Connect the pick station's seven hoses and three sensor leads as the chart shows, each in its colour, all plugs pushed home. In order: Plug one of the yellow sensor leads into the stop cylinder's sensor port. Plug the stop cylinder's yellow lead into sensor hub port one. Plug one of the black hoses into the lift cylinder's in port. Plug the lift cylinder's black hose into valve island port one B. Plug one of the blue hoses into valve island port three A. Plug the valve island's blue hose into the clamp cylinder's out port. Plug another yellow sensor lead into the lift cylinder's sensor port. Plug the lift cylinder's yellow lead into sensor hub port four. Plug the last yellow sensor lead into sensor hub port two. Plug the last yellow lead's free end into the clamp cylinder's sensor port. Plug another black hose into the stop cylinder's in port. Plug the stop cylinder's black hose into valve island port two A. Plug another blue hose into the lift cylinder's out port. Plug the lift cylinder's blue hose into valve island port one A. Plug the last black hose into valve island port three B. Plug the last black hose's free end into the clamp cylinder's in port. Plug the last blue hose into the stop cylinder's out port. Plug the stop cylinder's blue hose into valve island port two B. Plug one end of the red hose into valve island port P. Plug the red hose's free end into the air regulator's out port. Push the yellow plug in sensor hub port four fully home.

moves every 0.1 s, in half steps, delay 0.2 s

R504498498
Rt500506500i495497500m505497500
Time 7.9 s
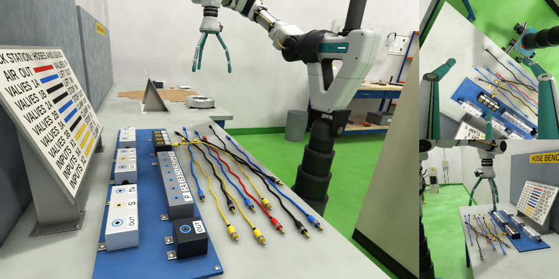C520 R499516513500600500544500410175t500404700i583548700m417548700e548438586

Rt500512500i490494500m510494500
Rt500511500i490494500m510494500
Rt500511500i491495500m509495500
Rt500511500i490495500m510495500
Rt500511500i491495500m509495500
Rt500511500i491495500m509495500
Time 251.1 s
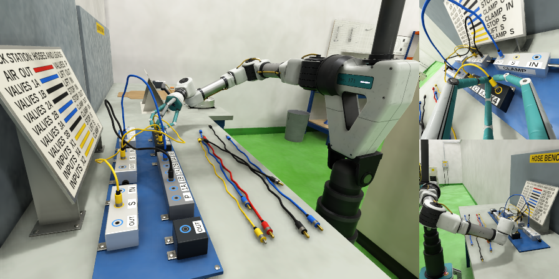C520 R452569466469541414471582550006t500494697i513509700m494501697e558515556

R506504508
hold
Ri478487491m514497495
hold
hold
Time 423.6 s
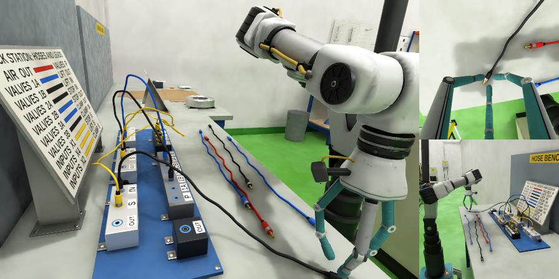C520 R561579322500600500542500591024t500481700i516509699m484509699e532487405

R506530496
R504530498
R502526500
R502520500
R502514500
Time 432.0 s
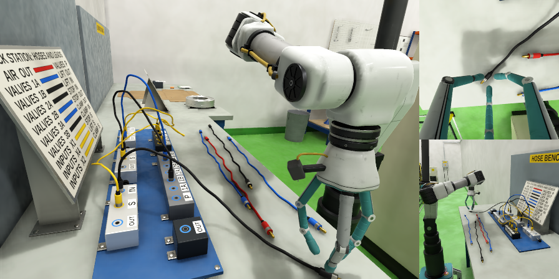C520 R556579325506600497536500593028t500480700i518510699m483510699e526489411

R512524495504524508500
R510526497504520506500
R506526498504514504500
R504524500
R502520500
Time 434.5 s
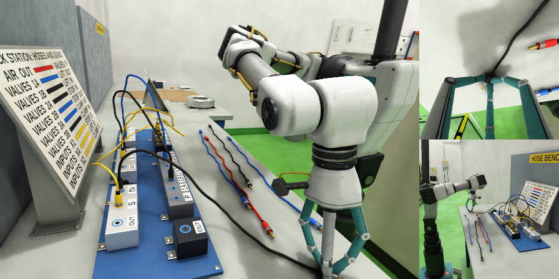C520 R557587324519598489552500586007t500485699i505506697m495506697e521496414

R490502507472500454500t500519493i495487496m507486495
R490502507475500453500
R492504506474500455500i497486497m506485495
R494498504480500465500
R498488500t500520493i498486497m505485496
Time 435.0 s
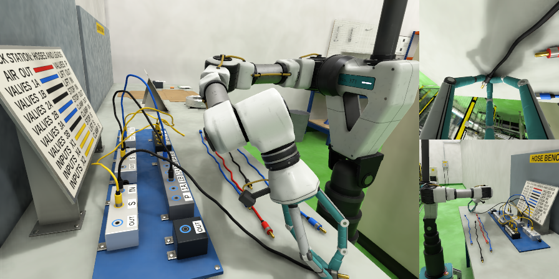C520 R557586324548583472551500586007t500484699i505505697m495505697e511515431

R502468498498500500500
R506452496509500517500i499486497m504485496
R508440494515500527500
R510440495518500531500
R510454497515500525500
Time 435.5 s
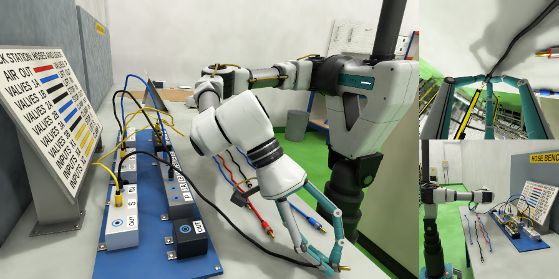C520 R557581324553578468552500586007t500484699i506504697m495504697e509522437

R506472496
hold
hold
hold
Rt500521492m502486496
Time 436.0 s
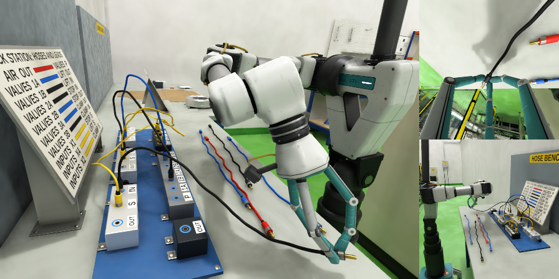C520 R557575324543587474552500586007t500484699i506504697m495504697e511507431

hold
hold
R504498498
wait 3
R489476511506496508500t500530488i494484495m506483495
R475454525511490519500t500536484i487480491m513479491
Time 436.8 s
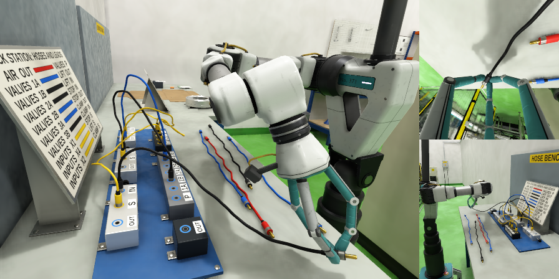C520 R557575324543587474552500586007t500483699i506504697m495504697e511507430

R456420544516484533500t500533486i486479490m514478490
R443402559522478543500t500532486i487478490
R434402579523470551500m513477490e528368509
R431416594523460555500i488478491m512477490e527376521
R432444613519450557500i489478491e518394545
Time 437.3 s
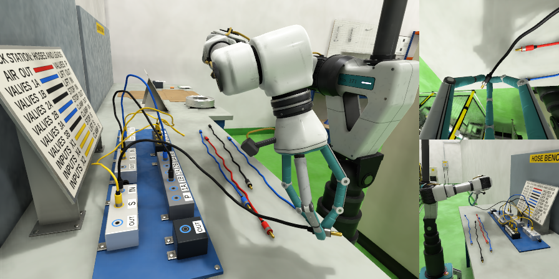C520 R551565330531593483545501589006t500484699i505504697m496504697e513495430

R433468625515444557500m511477491e509414563
R433488635511440557500e499428588
R434494641507438556500i490478492m510477491e496436608
R436498643503438556500e495444628
R434502643497438556500e496456646
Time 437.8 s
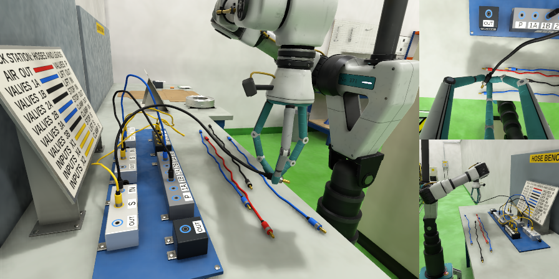C520 R534555354496600499514501599006t500484699i505504697m496504697e516473440

R425514632493444560500e500466648
R412526617487450563500
R399540597480460569500
R388550576476468571500
R377554551474476567500
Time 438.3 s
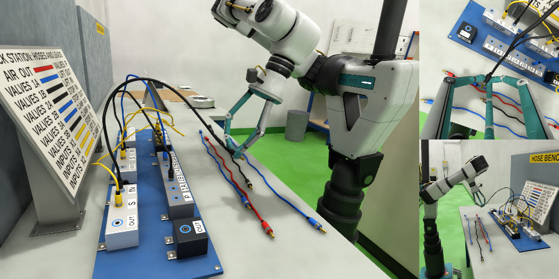C520 R517556381458590487472501596006t500484699i505504697m495503697e516464468

R370552529475482559500
R375540507480488545500e477564547
R388530492484494531500e480556531
R411518483491498520500e487536511
R435512484493500514500e490528505
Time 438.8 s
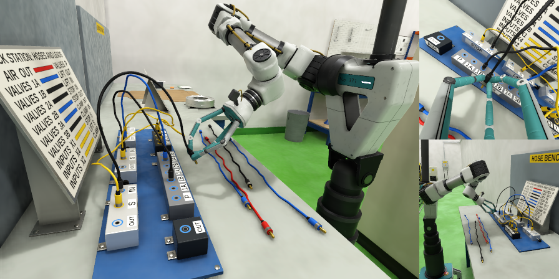C520 R490565391429561465456500590006t500484699i505504697m496503697e513473485

R463506488
R482502495t500534485i491478491
hold
hold
hold
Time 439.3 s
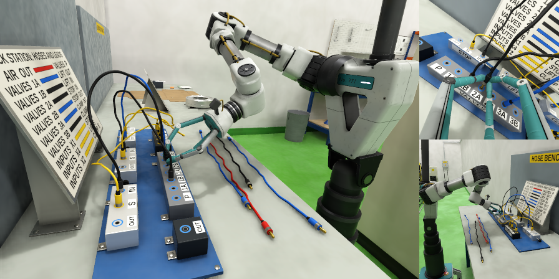C520 R477567388424552461455500589006t500484699i505504697m496503697e511478486

hold
hold
R500502498
R500506498498500498500i491478492m509478492
R498508498
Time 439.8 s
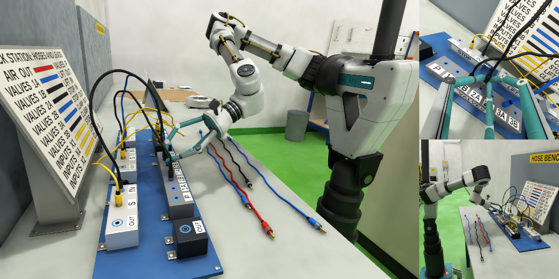C520 R476567388424552461455500589006t500484699i505504697m496504697e511478487

R498508498498500496500
R500506498498500498500
hold
hold
hold
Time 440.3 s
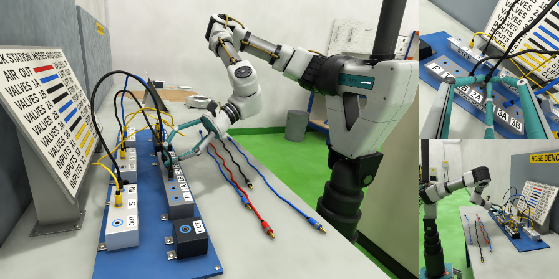C520 R476569388424552461455502589006t500484699i505504697m495504697e511479487

hold
R502502498502500498500
R502504498
R500504498
R500504498
hold
R502502498
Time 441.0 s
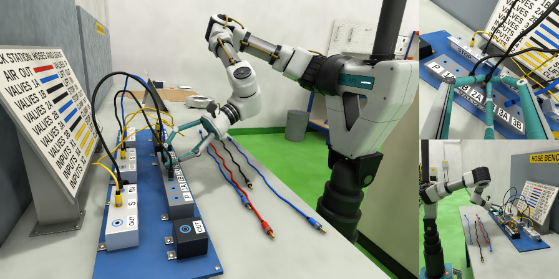C520 R476570388425553461455502589006t500484699i505504697m495504697e510480487

R504502498
R504502500
R506502500
hold
hold
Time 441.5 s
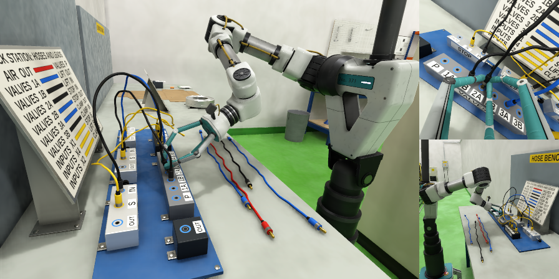C520 R475571388425553461455502589006t500484699i505504697m496504697e510481487

hold
hold
hold
hold
R508502500t500532486i492479492m508479493
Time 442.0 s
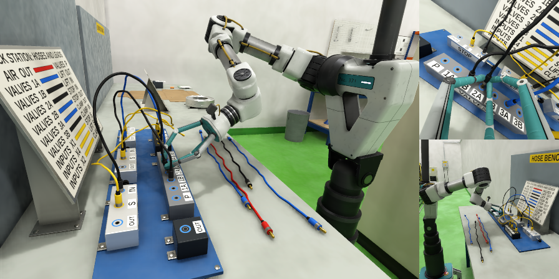C520 R476571388425553461455502589006t500484699i506504697m496504697e510481487

R512502503t500530488i494481494m506481494
R514502505t500528489i495483495m504482495
R514500507t500526490i494485495m503484496
R512502505t500525490i495486495m502484496
R510504505t500524491m501485496
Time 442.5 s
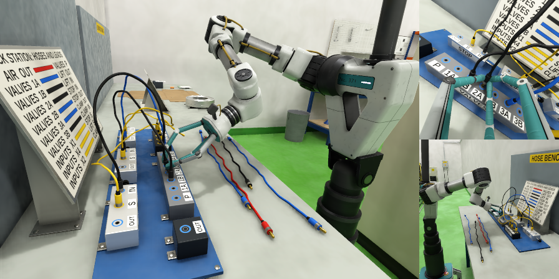C520 R476571389425553461455502589006t500484699i507503697m497504697e510481487

Ri496486496
Rt500523491i496487496
hold
Rt500523492m500486497
hold
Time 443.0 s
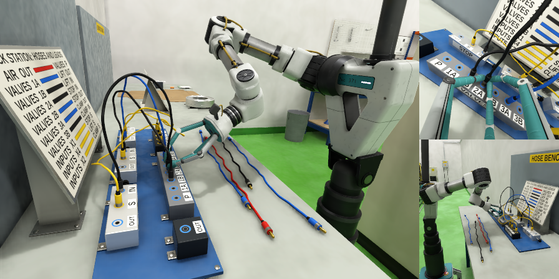C520 R477571389425553461455502589007t500483699i507504697m496504697e510481487

hold
hold
R504504502504502494500t500528489i492485495m504483495
R504506502507502490500t500534485i485481490m511479490
R504506502509500486500t500533487i484480490m512478490
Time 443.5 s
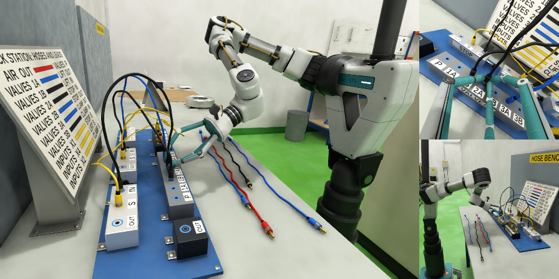C520 R477571389425553461455502589007t500483699i507504697m496504698e510481487

R504508502509500484500t500532487m511477490e508482506
R504508504509500482500i485479490e510478507
R506510502509500484500i486479490m509476490
R504504500507500488500
R504504500
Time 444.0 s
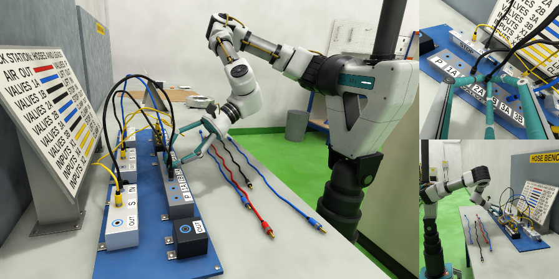C520 R478573390429560463455502589006t500484698i506504697m497504697e511479488

Ri486479491m507476491
hold
hold
Rt500533486i487478490
Rt500527490i487486493m508484493
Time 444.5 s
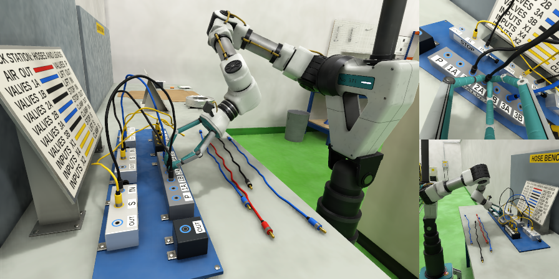C520 R478573390432564465455502589006t500484698i507504697m497504697e512477488

R504500500t500510497i496493498m502493498
R504496500502500496500t500499500i501500500m499500500
R500482498509500486500t500499500i501500500
R496468492517500473500t500499500m498501500
R491454483526500457500e512476507
R489450477533500442500e500496496
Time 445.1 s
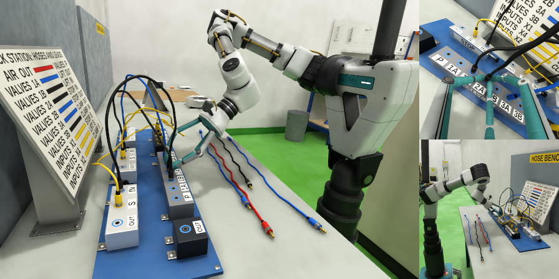C520 R478572390434568466456501590010t500481699i509505698m496504697e512476488

R485460477536500432500i501499499
R485472479536498426500
R489484481532498430500
R493490486530498435500t500501500i503503501m496502501
R495494490523498447500t500502500m495501501
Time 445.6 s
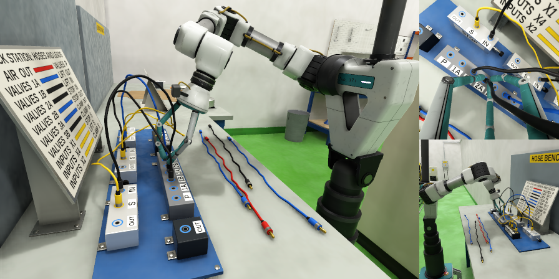C520 R477567389468594486457498590011t500482699i509504697m495506697e512474484

R496496492518498459500t500503500
R498498494511498475500t500501501i502501501m495502501
Ri503501501m495502501
Rt500499501i503501501
Rt500499500
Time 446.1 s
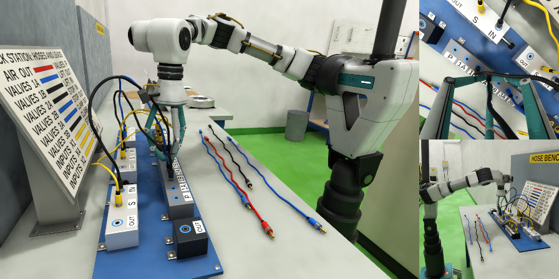C520 R477567388499600499455500589017t500484699i512507699m488508699e508481472

Ri501501501
hold
Ri501501500m499500500
hold
R504498498
Rt500504500i496498500m503498500
Rt500505500m504498500
Rt500505500i496497500m504498500
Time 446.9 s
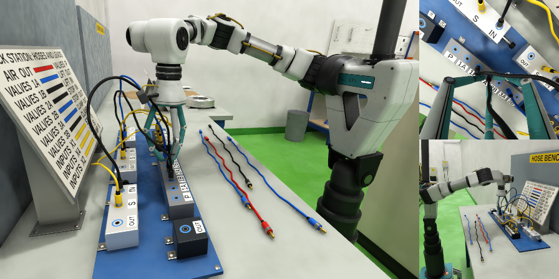C520 R477567388500600500455500589022t500483699i515509699m485509699e508482471

Rt500505500i496497500m504498500
Rt500505500i496497500m504498500
Rt500505500i496498500m504498500
Rt500501500i495498500m504497500
Rt500510496i487493495m512492495
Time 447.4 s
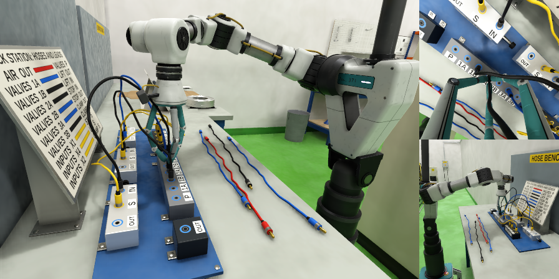C520 R477567388500600500455500589007t500491700i509505700m491505699e508482471

Rt500526488i469482483m531482483
Rt500539479i454473468m546473469
Rt500540478i452473466m548472467
Ri452473467
R502500500t500539479i453474468m546473469
R502504500t500531485i461479477m538477478
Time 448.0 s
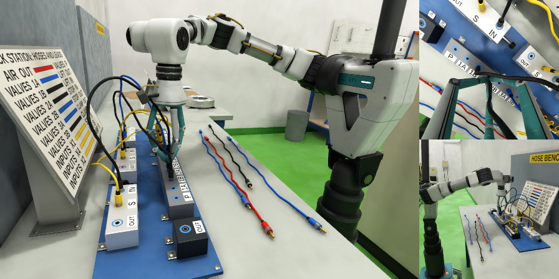C520 R477567388500600500455500589002t500493699i507503699m493505699e508482471

R502508500t500528487i465481480m535479481
Rt500531485i461479477m538477478
R504508498502500498500t500535482i457476472m543475473
Rt500539479i453474467m547472468
Ri452474467
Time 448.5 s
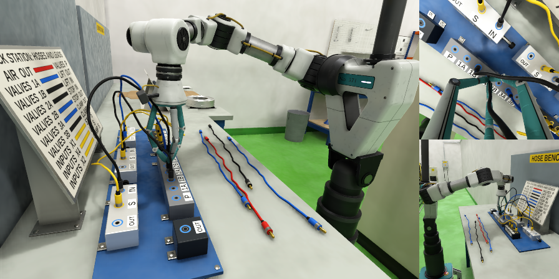C520 R477567388499600500455500589002t500493699i507503699m493505699e508482471

hold
hold
hold
R506506496
R508508496
hold
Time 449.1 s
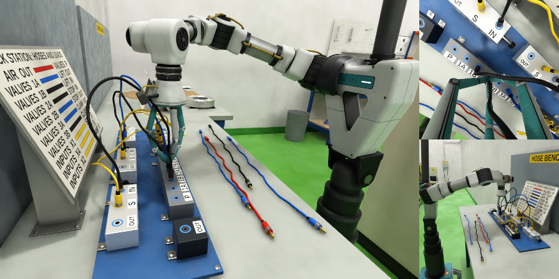C520 R477567388500600500455500589002t500494699i507503699m493505699e508482470

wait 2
R506508498500500498500
R506508496
R508512496
R506514496
R506518498
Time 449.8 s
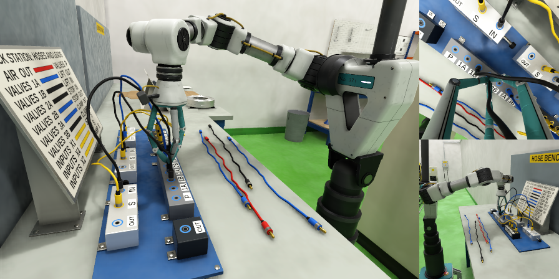C520 R478567387499600500455499589002t500494699i507503699m493505699e508482470

R506520498
R506524498
R506526498
R506528498
R506526498
